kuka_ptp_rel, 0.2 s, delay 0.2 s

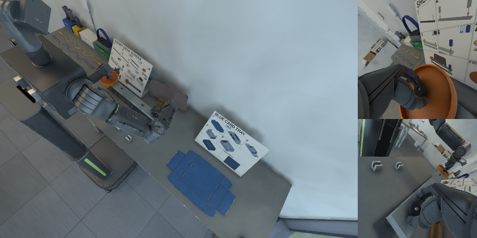R joints 28 47 -57 74 97 -64 -99, 403 -253 139, 0 0 -100, -23 97 0, 34, tips 12 16 104, 20 63 106, 5 62 105, -8 34 55, -18 32 50. L joints -4 -9 0 96 -45 -81 76, 410 246 145, 0 -1 -100, -29 -96 0, 34, tips 13 -16 104, 20 -62 106, 5 -62 105, -8 -34 55, -18 -33 50. Torso joints 938. Base. Camera -64 -666 1251, 44 21 -87, 62 -78 12

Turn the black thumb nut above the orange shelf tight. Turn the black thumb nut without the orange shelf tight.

R: PTP_REL {A1 -0.06, A2 0.10, A3 -0.01, A4 0.24, A5 -0.05, A6 0.08, A7 0.14}
R: GRIP(23.4)
R: SET_thumb({thumb_x 0.0, thumb_y 1.0, thumb_z 0.0})
R: SET_index({index_x 0.0, index_y -2.2, index_z 0.8})
R: SET_middle({middle_x 0.0, middle_y -1.0, middle_z 0.0})
L: PTP_REL {A1 -0.10, A2 0.02, A3 0.02, A4 0.14, A5 0.05, A6 0.01, A7 -0.03}
L: GRIP(24.4)
L: SET_thumb({thumb_x 0.0, thumb_y -1.0, thumb_z 0.0})
L: SET_index({index_x 0.0, index_y 1.0, index_z 0.0})
L: SET_middle({middle_x 0.0, middle_y 1.7, middle_z 1.0})
